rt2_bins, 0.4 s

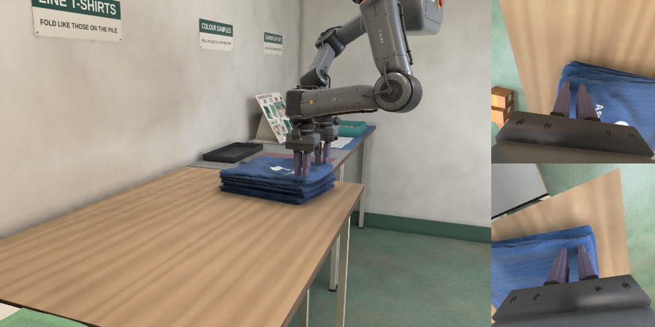R 246 -20 100, 0 0 -100, -100 -3 0, 20. L 220 196 102, 0 0 -100, 100 2 0, 16. Base. Camera -367 1428 423, 53 -82 -21, -84 -54 0

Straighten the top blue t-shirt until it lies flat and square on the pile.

0 128 128 116 128 128 128 201 128 128 116 128 128 128 212 128 128 128
